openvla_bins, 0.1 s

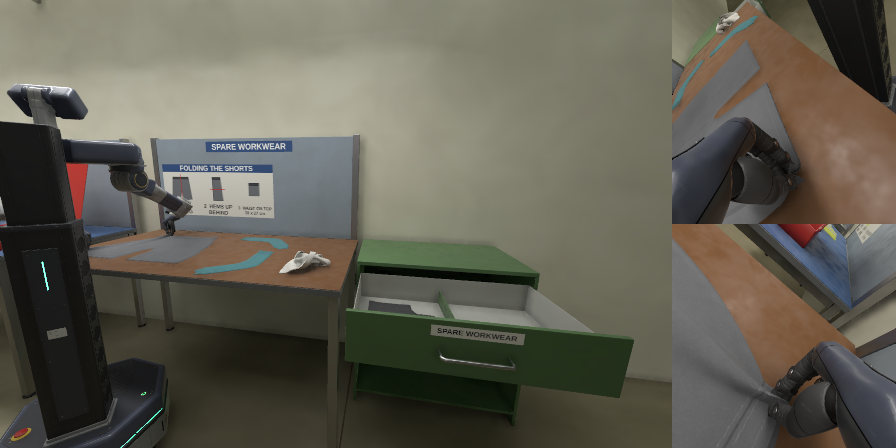R -1108 66 1667, -2 98 19, -98 -5 17, 2, tips 17 34 124, 21 51 126, 8 50 126, -12 47 122, -28 49 109. L -1300 140 1259, -1 98 19, -98 -4 17, 0, tips 14 -39 125, 20 -55 126, 4 -54 126, -13 -48 122, -28 -49 109. Base. Camera 1199, 1 -98 -18

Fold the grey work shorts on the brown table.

128 127 128 128 128 128 0 128 128 128 128 128 128 128 128 128 128 128 128 128 128 128 128 128 128 128 128 128 0 128 128 128 128 128 128 128 128 127 128 128 128 128 128 128 128 128 128
